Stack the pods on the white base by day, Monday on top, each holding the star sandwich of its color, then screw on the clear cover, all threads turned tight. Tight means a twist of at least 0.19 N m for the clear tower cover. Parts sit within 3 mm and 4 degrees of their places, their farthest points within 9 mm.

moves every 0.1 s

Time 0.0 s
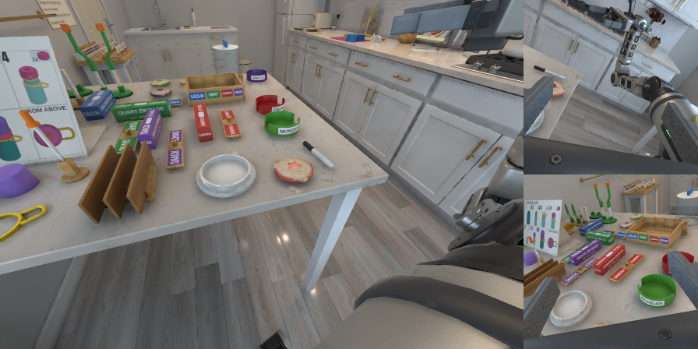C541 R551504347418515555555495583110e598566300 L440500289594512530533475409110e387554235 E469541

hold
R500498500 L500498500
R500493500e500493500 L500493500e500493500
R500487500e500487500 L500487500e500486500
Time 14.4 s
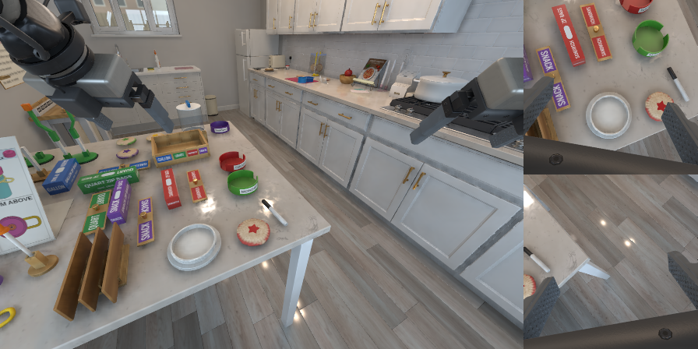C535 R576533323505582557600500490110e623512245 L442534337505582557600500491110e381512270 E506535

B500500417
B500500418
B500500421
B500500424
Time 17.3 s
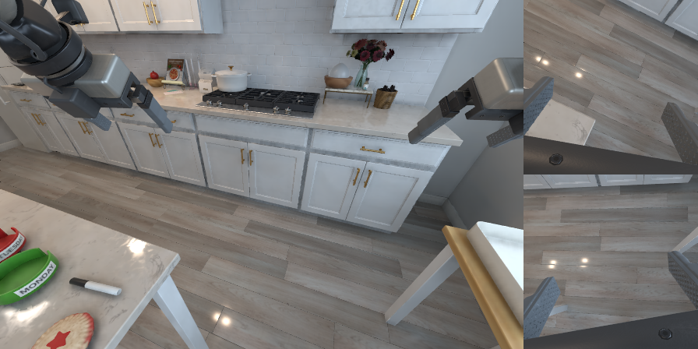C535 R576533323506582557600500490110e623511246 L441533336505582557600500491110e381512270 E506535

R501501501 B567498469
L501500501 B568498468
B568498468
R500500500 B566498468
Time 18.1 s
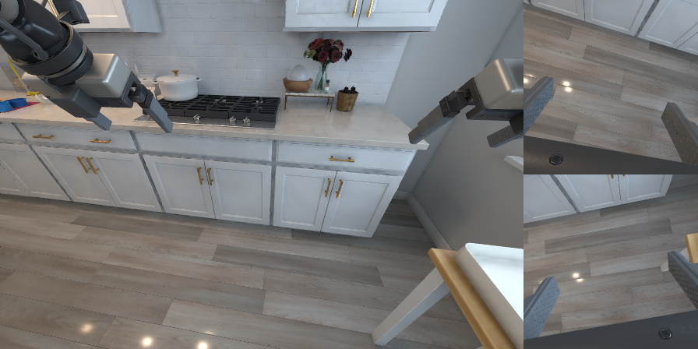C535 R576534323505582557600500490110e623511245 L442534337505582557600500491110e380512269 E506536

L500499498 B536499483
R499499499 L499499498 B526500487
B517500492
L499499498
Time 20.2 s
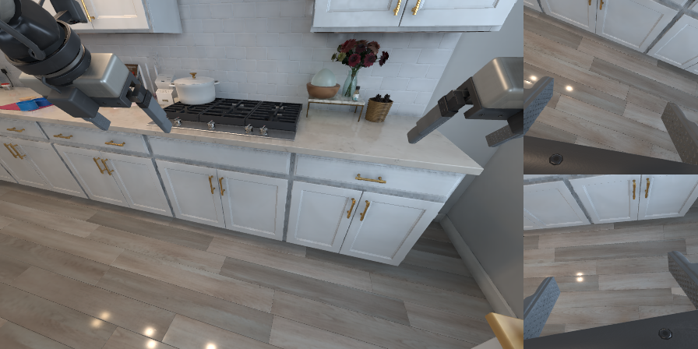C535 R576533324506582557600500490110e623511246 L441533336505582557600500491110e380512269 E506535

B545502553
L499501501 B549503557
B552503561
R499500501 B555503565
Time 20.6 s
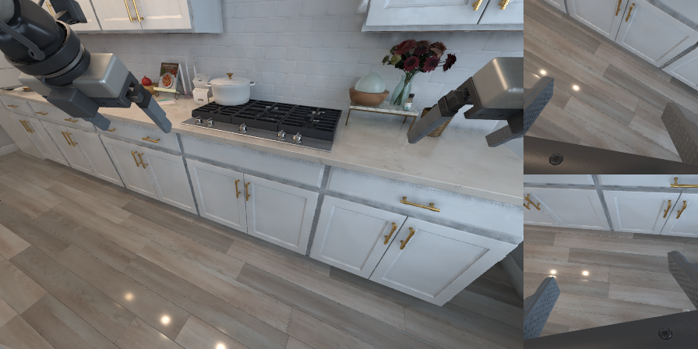C535 R576533324506582557600500490110e623511246 L441533336505582557600500491110e380512269 E506535

B558503569
B561504572
B564505575
B566505577
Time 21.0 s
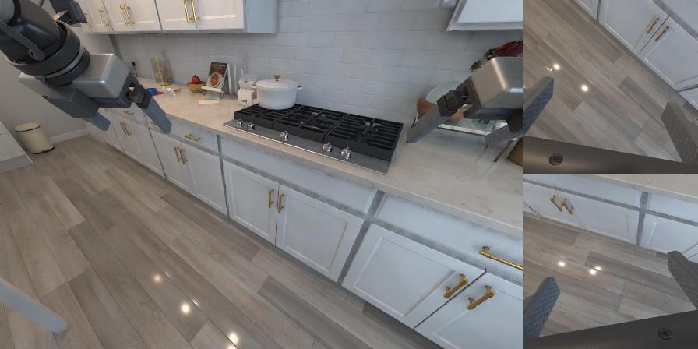C535 R575533324505582557600500490110e622511246 L441533336505582557600500491110e380512269 E506535

L499500500 B568505580
B569505582
B571505584
B572506585
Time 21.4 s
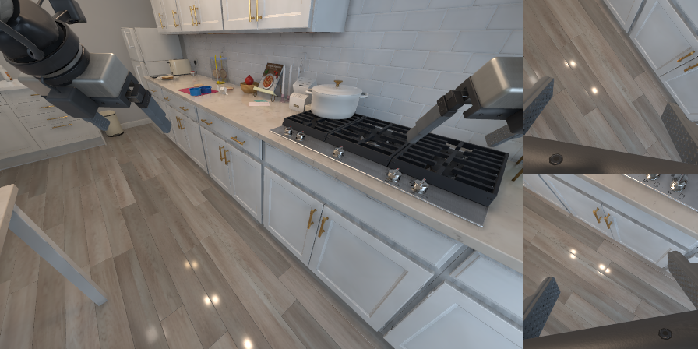C535 R575533324505582557600500490110e622511254 L441533336505582557600500491110e379512269 E506535

R499500501 L499501500 B573506586
B574506587
B574506587
B574506587
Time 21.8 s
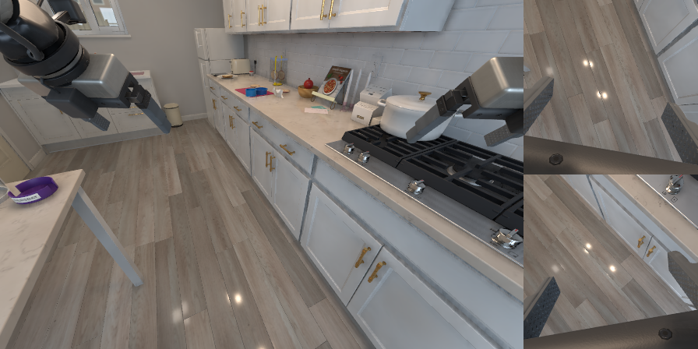C535 R575533324505582557600500490110e622511246 L441533336505582557600500491110e380512269 E506535

L499500500 B574506587
B573506587
B572506585
B571505584
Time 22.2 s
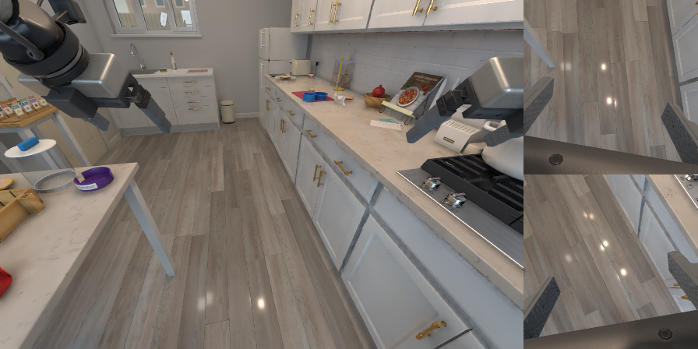C535 R575533324506582557600500490110e622511246 L441533336505582557600500491110e380512269 E506535

B570505583
B568505581
B566505578
B564504575
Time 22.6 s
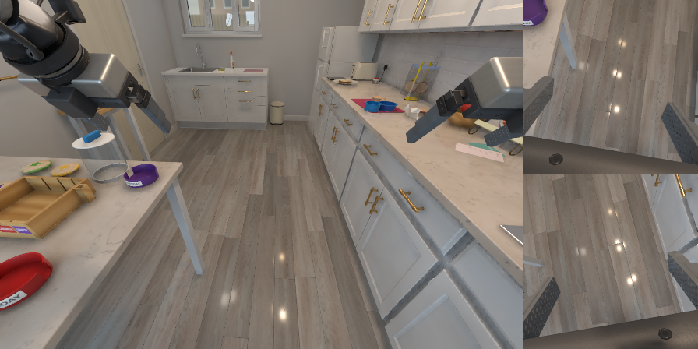C535 R575533324506582557600500490110e622511253 L441533336505582557600500491110e379512269 E506535

B562504573
R500500499 B559504570
L500500500 B556504566
B553503562
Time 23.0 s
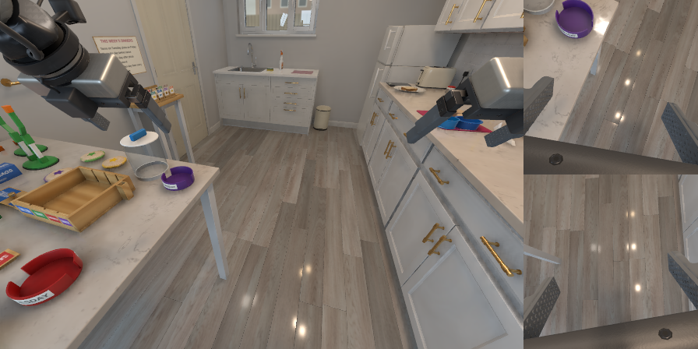C535 R575534324506582557600500490110e622511252 L441533336505582557600500491110e379512269 E506535

B550502558
B546502554
B543502550
R500499499 B539502546
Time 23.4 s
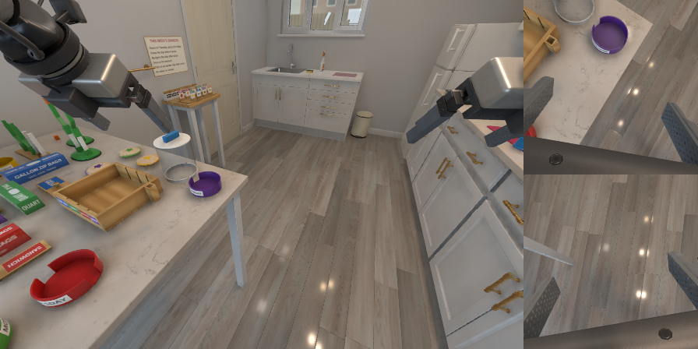C535 R575534324506582557600500490110e623511246 L441533336505582557600500491110e380512269 E506536

L500500500 B534501541
B530501536
B526501530
R500500499 B522500525
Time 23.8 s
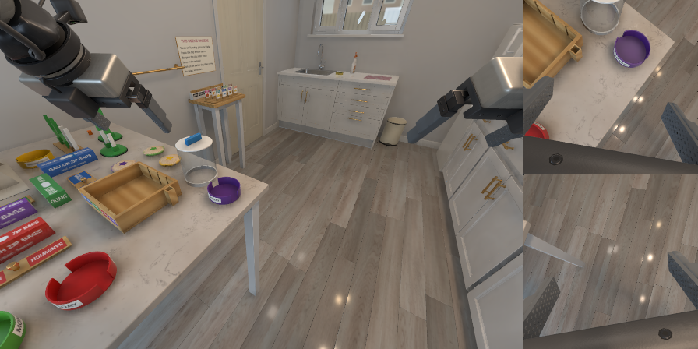C535 R576533324506582557600500490110e623511246 L441533336505582557600500491110e380512269 E506535

B517500520
L501499499 B512500515
R501499498 L501499499 B508500510
hold
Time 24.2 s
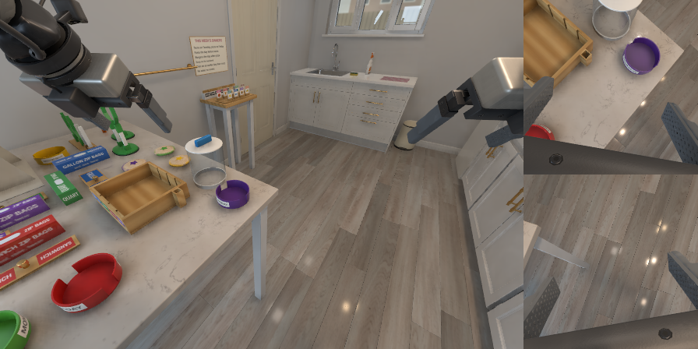C535 R576533324506582557600500490110e623511246 L441533336505582557600500491110e380512269 E506535

L501500500
hold
R500500500
hold
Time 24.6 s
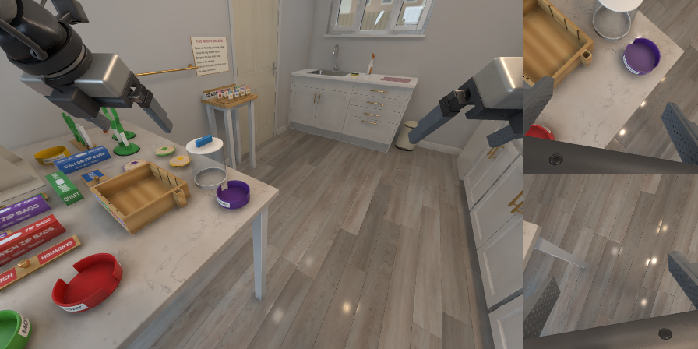C535 R576533323506582557600500490110e623511246 L442533336505582557600500491110e380512270 E506535

hold
hold
E502500
E517500
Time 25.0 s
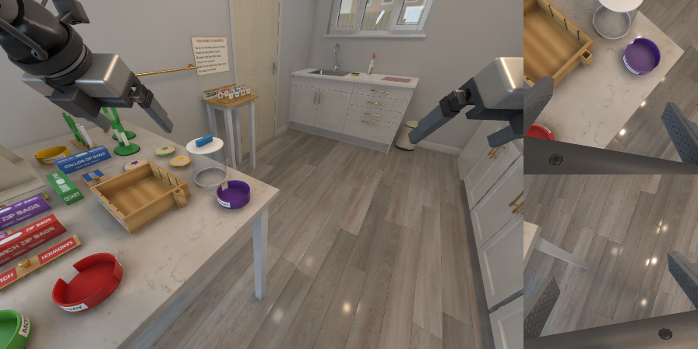C535 R576533323506582557600500490110e623511245 L442533336505582557600500490110e380512270 E506535

E545500
E579500
E605500
E614500
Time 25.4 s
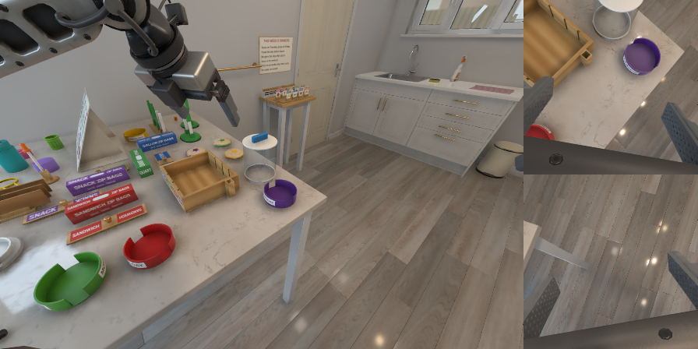C535 R598533300521582554593500464110e623511212 L472533348520582554593500464110e396512300 E521535

E603500
E573500
hold
hold
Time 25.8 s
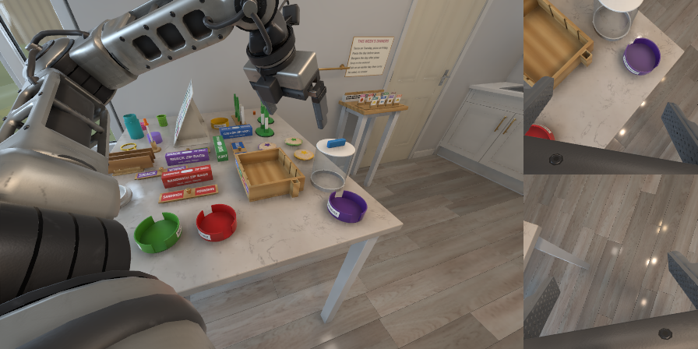C535 R617533259539582542574500433110e609511168 L517533349538582542574500433110e429512332 E542536

hold
hold
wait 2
L501501500500501500460
L507508501500505500460
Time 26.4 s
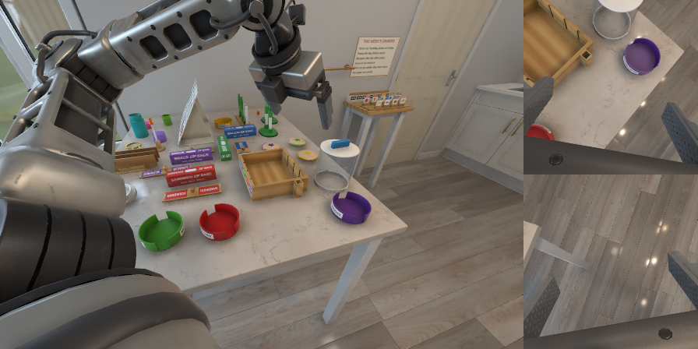C535 R618533257539582542573500432110e608511167 L519534349539582542573500432106e430512333 E543536

L513517502500510500460
L519524503500515500460
L522528503500518500460
L523530502499519501500
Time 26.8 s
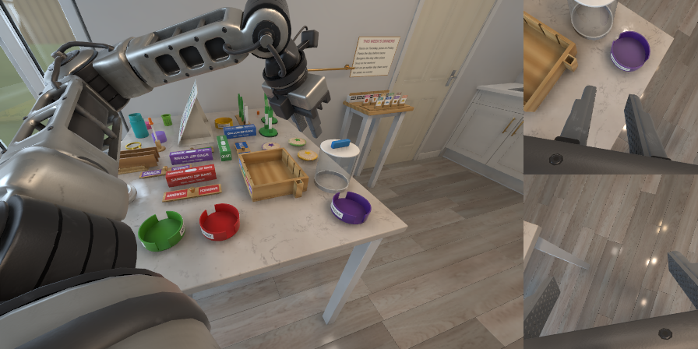C535 R618533257539582542573500432110e608511167 L525541350545582535561500421031e431516335 E543536

L523530502499519501500
L524530502500519500500
L523530503500519500500
L523530503500519500500
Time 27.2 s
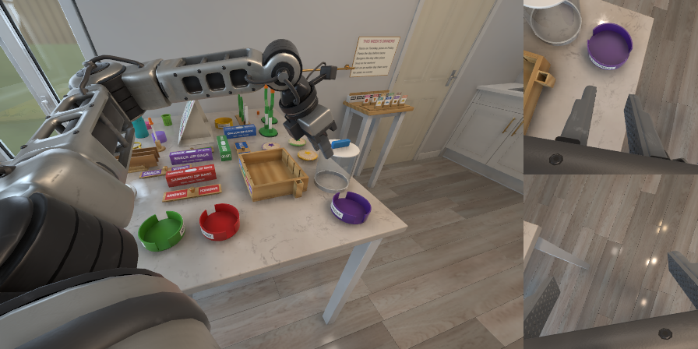C535 R618533257539582542573500432110e608511167 L536556351553583518533500405030e436520337 E543536

L523529502500519500500e516506506
L522530502500519500500e519505506
L522529502500518500500e520508506
L522530502500518500500
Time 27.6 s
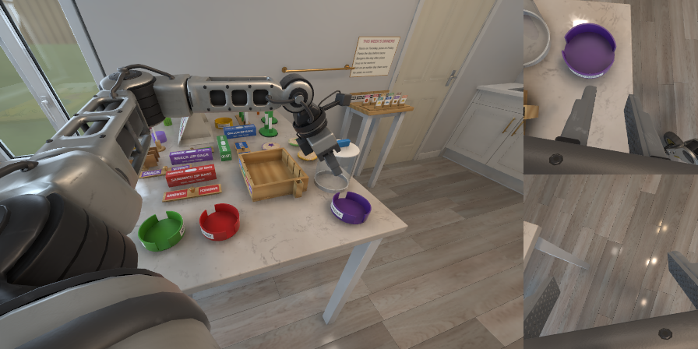C535 R618533257539582542573500432110e608511167 L546569352555583503505500400030e444523340 E543535

L522530503500519500500
L522529503500520500500
L521530502501519501500
L521530502501519500500
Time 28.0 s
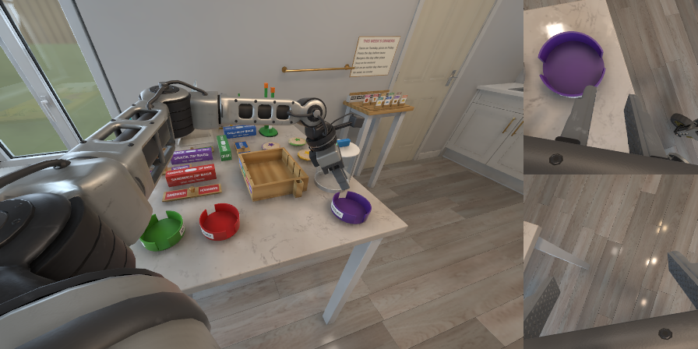C535 R618533257539582542573500432110e608511167 L556581353553584487477500403030e457529342 E543536

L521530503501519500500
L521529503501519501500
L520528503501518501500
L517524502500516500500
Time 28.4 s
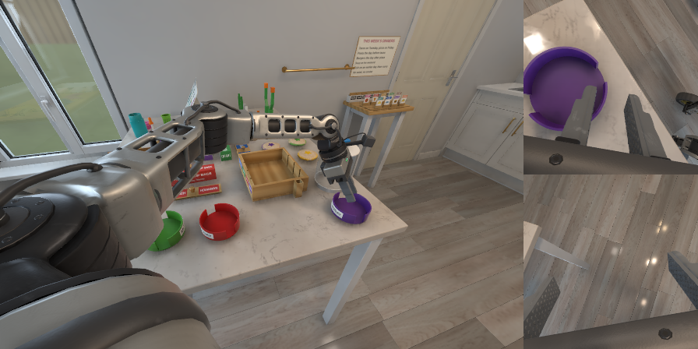C535 R618533257539582542573500432110e608511167 L564593354548584475454500411030e473538341 E543536

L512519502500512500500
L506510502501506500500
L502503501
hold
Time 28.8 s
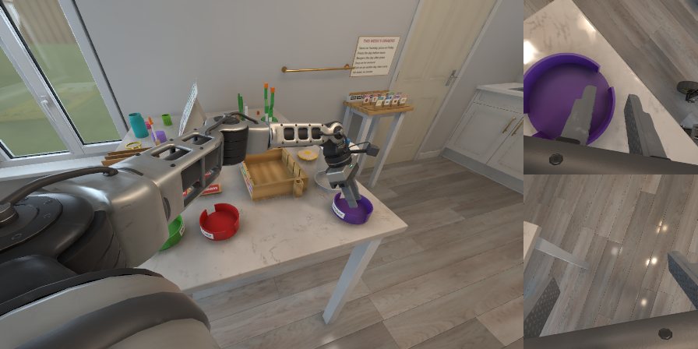C535 R618533257539582542573500432110e608511167 L568599355544584469442500419030e481541339 E543536

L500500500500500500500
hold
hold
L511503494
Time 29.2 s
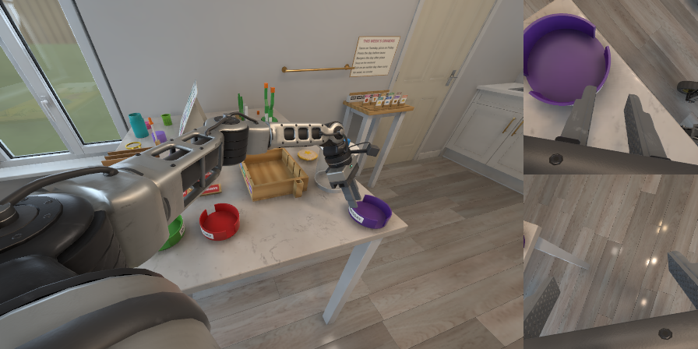C535 R618533257539582542573500432110e608511167 L568599355544584469442500419030e481542339 E543536

L522507489
L526514486
L522520489
L513523493
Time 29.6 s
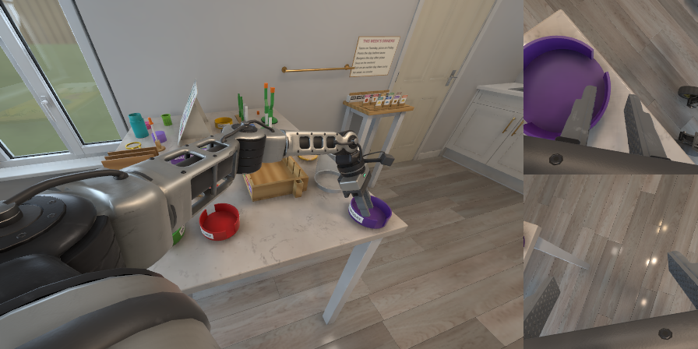C535 R618533257539582542573500432110e608511167 L577605350544584468442500419030e490545335 E543535

L504522498
L500520500
L500517500
L500510500
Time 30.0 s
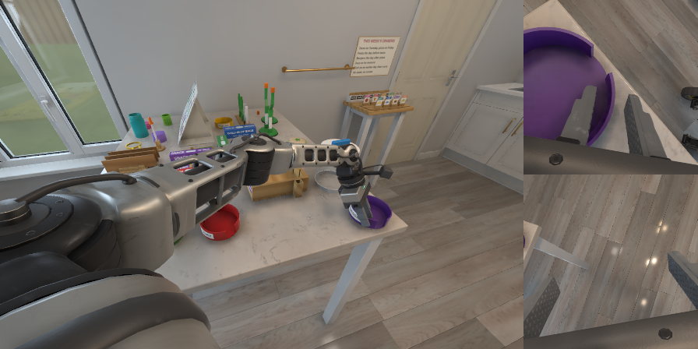C535 R618533257539582542573500432110e608511167 L579613349544584468442500419030e493550333 E543536

L500503501
hold
hold
L500500500500500500470
hold
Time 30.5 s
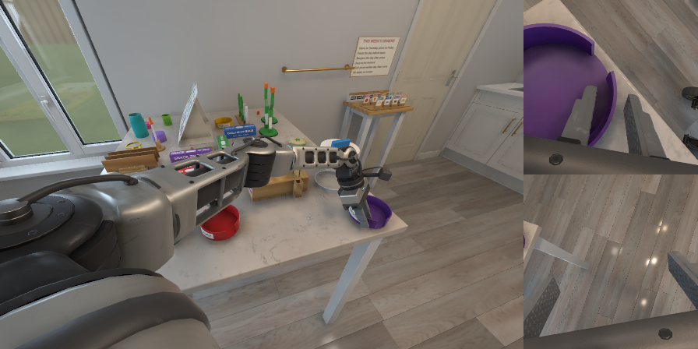C535 R618533257539582542573500432110e608511167 L579614349544584469442500419016e494550332 E543536

hold
hold
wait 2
L500486500500496500500
L500470501500492500500
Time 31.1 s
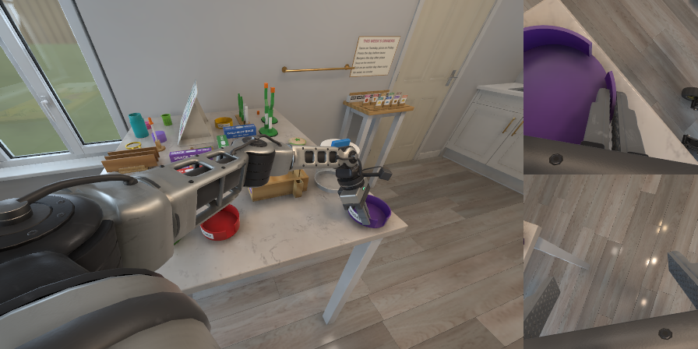C535 R618533257539582542573500432110e608511167 L578612349544584469444499417005e492549333 E543535

L499456503500488499500
L497451503500484499500e476466515
L494449505500481500500
L491449505500481500500
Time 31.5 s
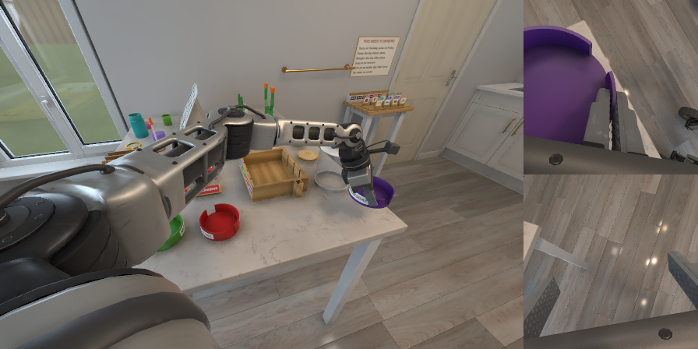C535 R618533257539582542573500432110e608511167 L577593351551584481463500407005e482536339 E543535

L488451506500481500500
L484452508500481500500
L478455510499481500500
L472458512499481500500
